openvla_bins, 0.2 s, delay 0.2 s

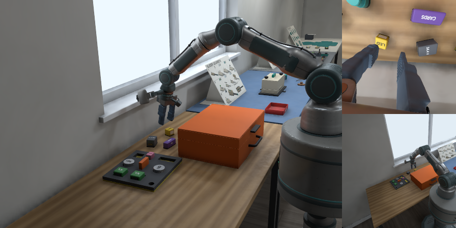R -45 38 1720, -15 87 47, -70 24 -67, 49. Base. Camera 685, -3 -95 -32

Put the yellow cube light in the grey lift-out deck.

129 128 130 128 128 128 139 128 128 128
